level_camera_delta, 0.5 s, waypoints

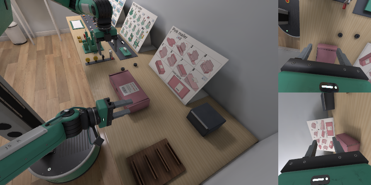R -21 418 303, 86 18 47, -16 98 -9, 50. L -157 388 669, 0 100 1, 88 -1 47, 80. Base. Camera 569, 4 74 68, 100 -5 0

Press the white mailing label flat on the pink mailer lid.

done
